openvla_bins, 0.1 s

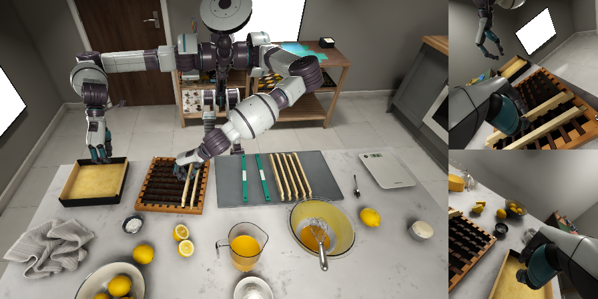R -479 28 1027, -1 72 69, -3 69 -72, 15, tips 21 40 153, 30 75 154, 6 76 155. L -156 112 1090, -7 74 67, 100 8 0, 5, tips 21 -46 153, 30 -71 154, 6 -72 154. Base. Camera 913, 0 -72 -70

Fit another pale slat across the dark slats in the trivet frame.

128 128 128 128 128 128 31 128 128 128 128 128 128 128 128 128 128 129 129 128 128 128 0 128 128 128 128 128 128 128 128 128 128 128 128
